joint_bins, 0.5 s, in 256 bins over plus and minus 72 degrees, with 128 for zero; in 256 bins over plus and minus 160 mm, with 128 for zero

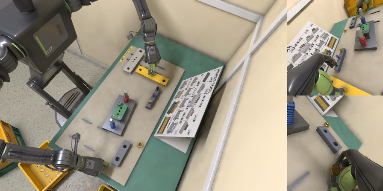R joints 87 64 -118 88 83 -22 10, 525 -361 21, 0 0 -100, 94 34 0, 17, tips 17 25 107, 17 68 108, 6 45 64, -10 41 58, -22 41 52. L joints 101 57 -112 103 94 -40 -1, 510 205 156, 0 0 -100, -71 71 0, 70, tips 15 -4 124, 24 -89 126, 7 -89 125, -10 -40 66, -21 -40 59. Torso joints 479. Base. Camera 719 -380 972, -16 44 -88, 89 46 7

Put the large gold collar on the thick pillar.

130 130 129 130 128 125 128 4 128 128 128 128 128 128 128 128 128 128 128 128 128 128 128 128 128 128 128 128 128 128 187 128 128 128 128 128 128 128 128 128 128 128 128 128 128 128 128 128 128 128
